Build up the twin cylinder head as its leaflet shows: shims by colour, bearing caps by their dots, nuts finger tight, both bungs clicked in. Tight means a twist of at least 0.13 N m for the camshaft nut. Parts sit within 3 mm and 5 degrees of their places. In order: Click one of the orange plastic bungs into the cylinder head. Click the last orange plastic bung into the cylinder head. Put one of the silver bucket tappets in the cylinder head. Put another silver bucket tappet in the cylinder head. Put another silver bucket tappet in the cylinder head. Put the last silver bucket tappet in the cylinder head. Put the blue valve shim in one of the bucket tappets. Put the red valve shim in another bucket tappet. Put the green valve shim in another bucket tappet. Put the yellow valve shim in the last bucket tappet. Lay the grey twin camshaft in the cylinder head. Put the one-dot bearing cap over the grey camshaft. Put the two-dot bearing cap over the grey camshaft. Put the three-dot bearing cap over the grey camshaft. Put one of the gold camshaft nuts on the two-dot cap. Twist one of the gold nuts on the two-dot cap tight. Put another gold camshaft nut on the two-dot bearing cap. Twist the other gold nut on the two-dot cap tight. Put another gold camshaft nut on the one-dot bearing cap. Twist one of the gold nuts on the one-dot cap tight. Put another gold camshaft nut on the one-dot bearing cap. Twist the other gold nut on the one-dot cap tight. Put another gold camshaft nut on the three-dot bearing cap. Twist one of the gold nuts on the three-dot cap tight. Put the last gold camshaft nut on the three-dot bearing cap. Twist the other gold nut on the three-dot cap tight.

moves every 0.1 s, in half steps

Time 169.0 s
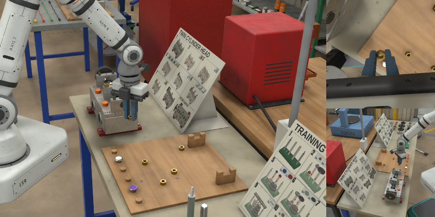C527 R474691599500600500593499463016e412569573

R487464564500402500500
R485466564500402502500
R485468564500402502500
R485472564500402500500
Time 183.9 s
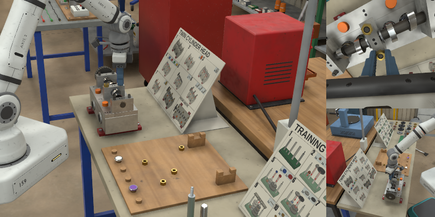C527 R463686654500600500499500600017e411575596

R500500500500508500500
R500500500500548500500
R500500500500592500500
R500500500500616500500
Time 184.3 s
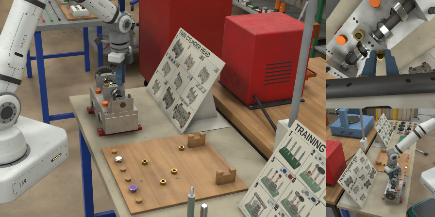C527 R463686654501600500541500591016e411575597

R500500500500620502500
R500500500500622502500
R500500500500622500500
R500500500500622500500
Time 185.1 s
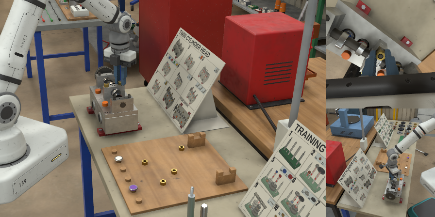C527 R463686654500600500582500443016e411575597

R500500500502622500500
R500500500502620500500
R500500500500620500500
R500500500500622502500
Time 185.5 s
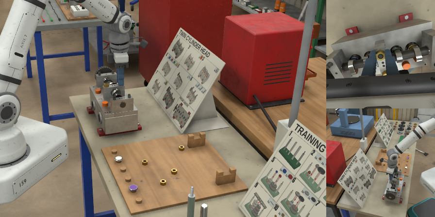C527 R463686654500600500510500400016e411575597

R500500500500622502500
R500500500500622500500
R500500500500622500500
R500500500500620500500
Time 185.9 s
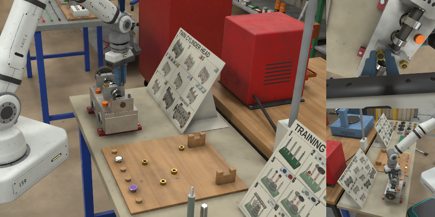C527 R463686654500600500430500429016e411576597

R500500500500620500500
R500500500500622500500
R500500500500622500500
R500500500500620500500
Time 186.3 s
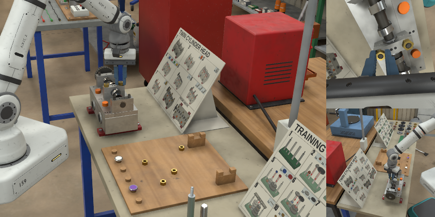C527 R463686654500600500400500508016e411576597

R500500500500612500500
R500500500500574500500
hold
hold
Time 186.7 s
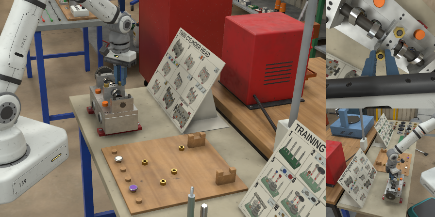C527 R463686654500600500413500549016e411576597

hold
R500498500500500500510
R500498500500500500507
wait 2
R500500500500474500500
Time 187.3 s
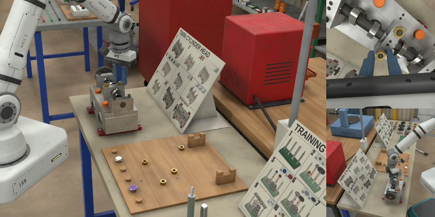C527 R463686654500600500413500549023e411575597

R500500500500426500500
R500500500500390500500
R500500500500376500500
R500500500500376500500
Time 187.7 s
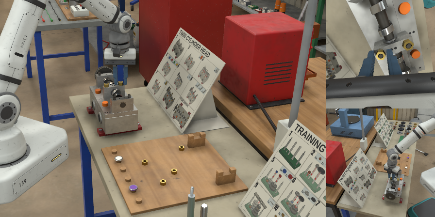C527 R463686654500600500401500484023e411576597

R500500498500376500500
R500500498500376500500
R500500500500374500500
R500500500500374500500
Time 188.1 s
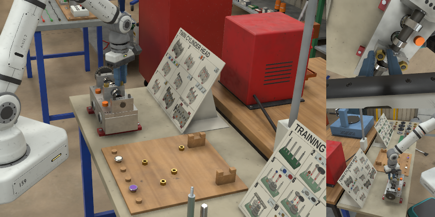C527 R463686654500600500451500413023e411575597

R500500500500376500500
R500500500500376500500
R500500500500376500500
R500500500500376500500
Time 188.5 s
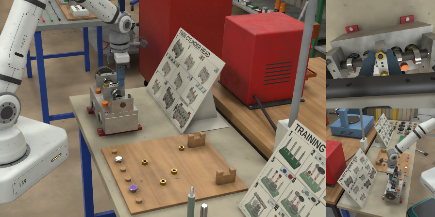C527 R463686654500600500538500407023e411575597

R500498500500376500500
R500498500500402500477
R500500500500450500500
R500500500500486500500
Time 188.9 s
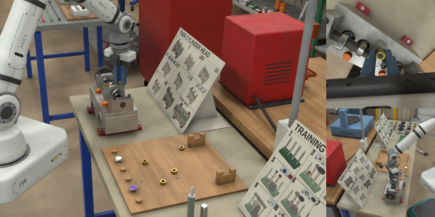C527 R463686654500600500587500450017e411575597

hold
R500500500500526500500
R500500500500570500500
R500500500500604500500
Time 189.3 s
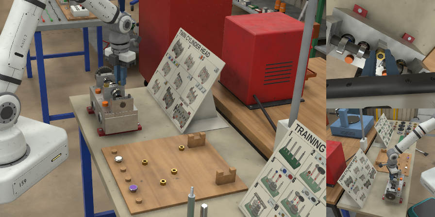C527 R463686654500600500574500433017e411575597

R500500500500618500500
R500500500500620500500
R500500500500618500500
R500500500500618500500
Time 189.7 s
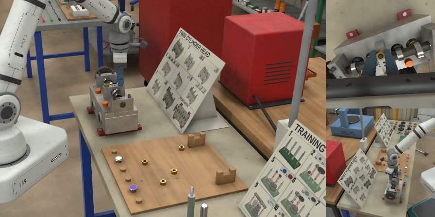C527 R463686654500600500499500400016e411575597

R500500500500618500500
R500500500500618502500
R500500500500620502500
R500500500500620500500
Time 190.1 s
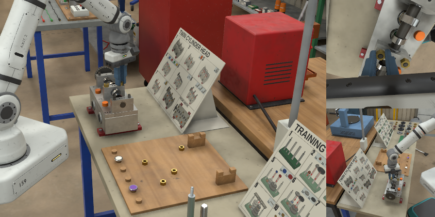C527 R463686654500600500424500435016e411575597

R500500500500618500500
R500500500500614500500
R500500500500606500500
R500500500500578500500
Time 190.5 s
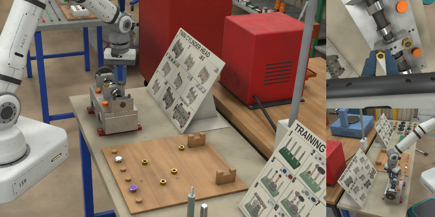C527 R463686654500600500401500511016e411575597

R500500500500540500500
hold
hold
R500500500500504500510
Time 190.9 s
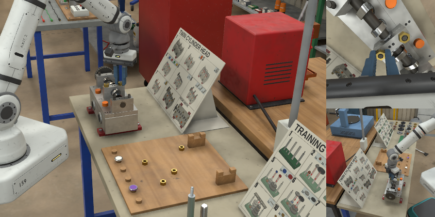C527 R463686654500600500404500527017e411575597

hold
R500500500500502500500
hold
hold
hold
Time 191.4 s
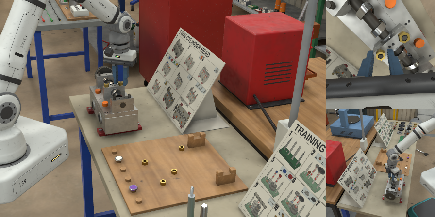C527 R463686654500600500404500528027e411576597

R501478494500496500500
R506456481500486500504
R516454450500466500500
R527468418500446500500
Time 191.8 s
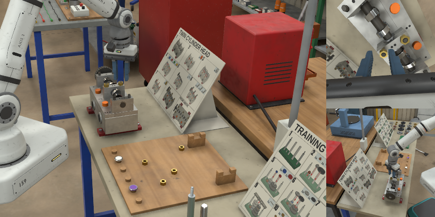C527 R464680649500600500401500517031e409573592

R532486399500430500500
R532500396500422500500
R532512396500418500500
R534520395500414498500
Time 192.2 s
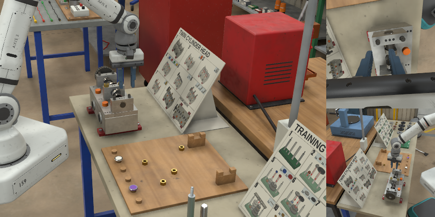C527 R470679628500600501407500464031e408569582

R534526395498410498500
R532530397498408498500
R532534399498408500500
R532538399498408500500
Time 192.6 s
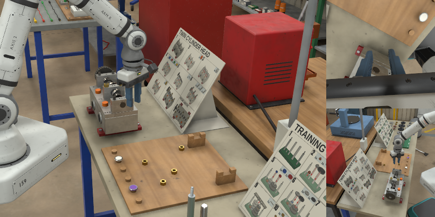C527 R477685607500600501448500415031e411569575

R531542402498410498500
R529548404498412498500
R529554408498414498500
R530562412498418500500
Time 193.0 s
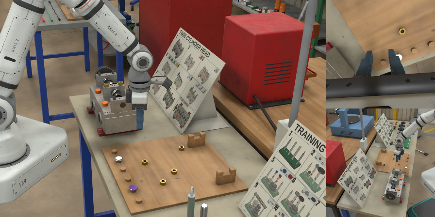C527 R483695587500600500509500400031e419571570

R525572423498424500500
R520578435500434498500
R511572460500454498500
R504556483498476500500
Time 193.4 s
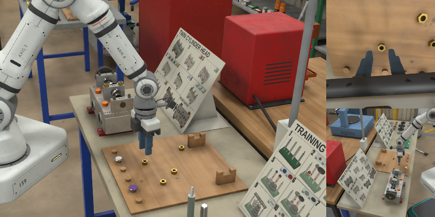C527 R487710573500600501552501415031e431577566

R500532498498490500500
hold
hold
hold
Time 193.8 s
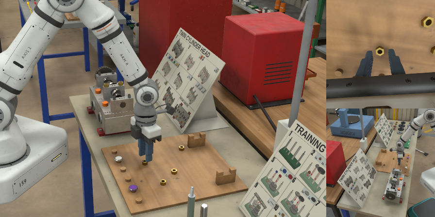C527 R487714573500600500556500417031e435579567

R500514502
R498528500
R496530500500502500500
R498520500
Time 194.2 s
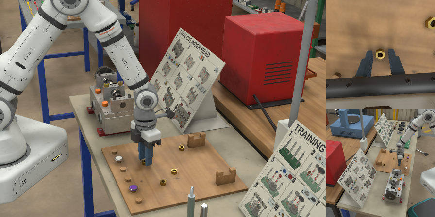C527 R487718573500600500555500417031e437582567

R498510500
hold
R500500500
R500498500500500500470
hold
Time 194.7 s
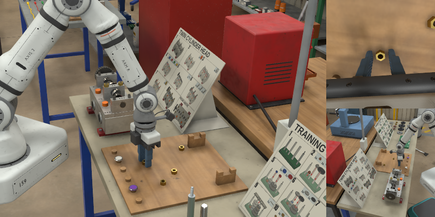C527 R487720573500600500555500416031e438582567

R500500500
hold
hold
hold
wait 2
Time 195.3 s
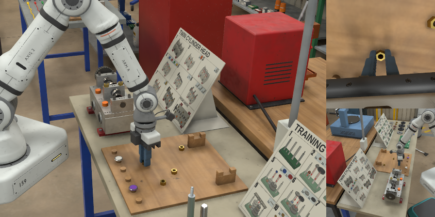C527 R487720573500600500555500416017e438582567

R500476500
R498450502500496500500
R490426517500478500500
R482418536500456500500
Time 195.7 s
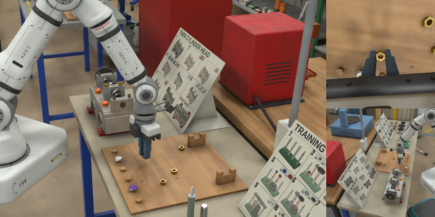C527 R486711574500600500560500420016e432578567

R473418560500436500500
R467422574500424500500
R462432585500414500500
R459440592500410500500
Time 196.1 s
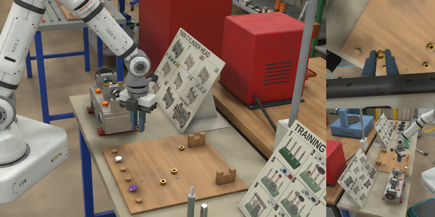C527 R480695589501600500592499461016e417570571

R457448594500406502500
R455452598500402502500
R454460600500398502500
R454464602502396500500
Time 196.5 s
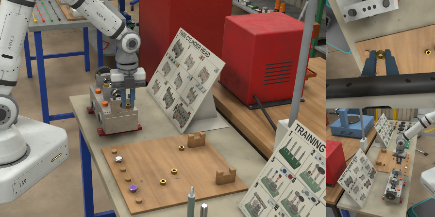C527 R471685609500600499595500530016e407568575

R454468602502396500500
R452470602502394502500
R452474604500396502500
R452478606500396500500
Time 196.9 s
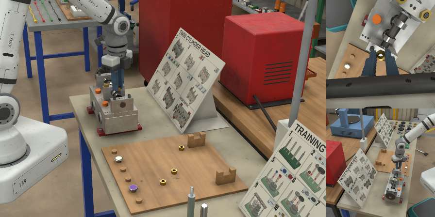C527 R461678630500600499549500587016e403567580

R452484606502398500500
R450488607502402502500
R450492607500406502500
R452498608500410500500
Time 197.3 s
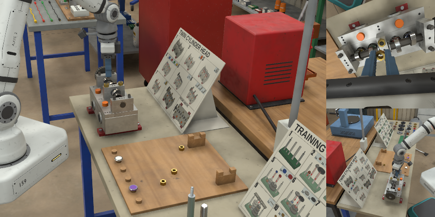C527 R451675652500600499480501598016e402570589

R452506606502416500500
R454514602502422500500
R463522581502440502500
R475524557500460502500
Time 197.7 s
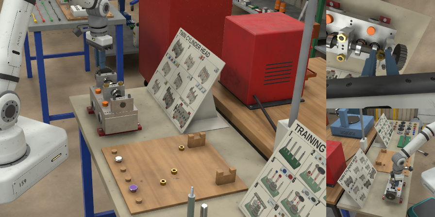C527 R442677672500600499432501573016e402574601

R487516528502480500500
R495506511502492500500
R500500500
hold
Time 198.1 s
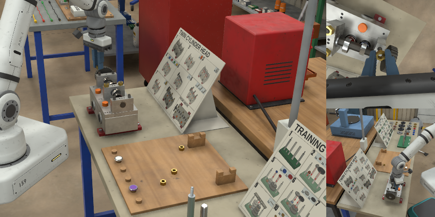C527 R440679676500600500425500566016e402576604

hold
hold
R502514502
R504528502500498500500
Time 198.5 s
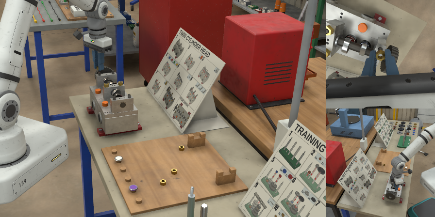C527 R440681676500600500425500566016e402576604

R504532502
R502524500
R500514500
hold
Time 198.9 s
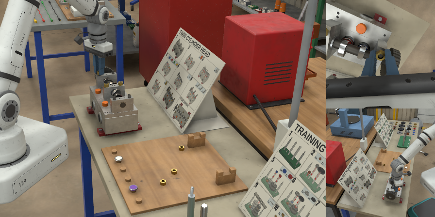C527 R441685676500600500425500566017e403578607

hold
R500502500500546500500
R500500500500592500500
R500500500500614500500
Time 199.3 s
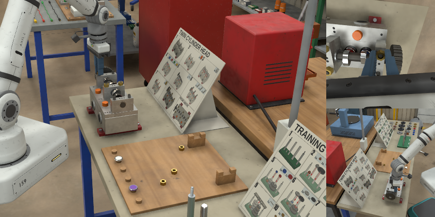C527 R441685676500600500458500591016e403578606

R500500500500616500500
R500500500500616500500
R500500500500616500500
R500500500500616500500
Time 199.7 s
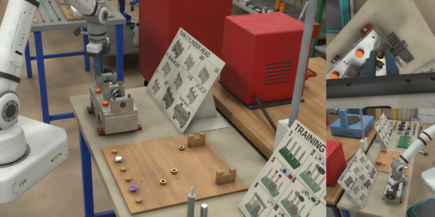C527 R441685676500600500539500592016e403578606

R500500500500616502500
R500500500500616502500
R500500500500616502500
R500500500500616502500
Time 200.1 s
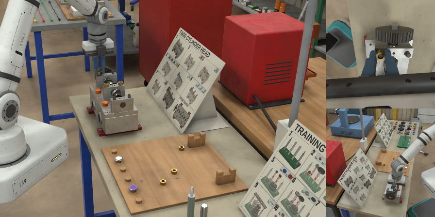C527 R441685676500600500594500533016e403578606

R500500500500616502500
R500500500500616502500
R500500500500616502500
R500500500500616502500
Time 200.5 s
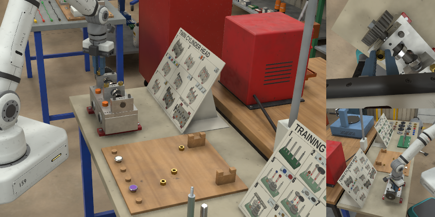C527 R441685676500600500588500452016e403578607

R500500500500616502500
R500500500500616502500
R500500500500616502500
R500500500500616502500
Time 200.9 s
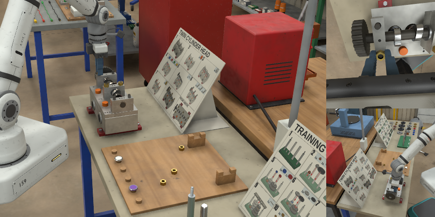C527 R441685676500600500523500403016e403578607

R500500500500616502500
R500500500500616502500
R500500500500616502500
R500500500500616500500
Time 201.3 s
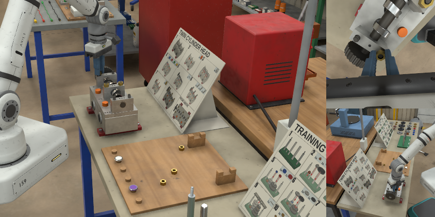C527 R441685676500600500444500417016e403578607

R500500500500616500500
R500500500500616500500
R500500500500616500500
R500500500500616500500
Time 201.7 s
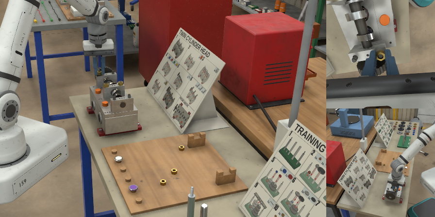C527 R441686676500600500401500487016e403578607

R500500500500608500510
R500500500500570500507
hold
R500500500500504500500
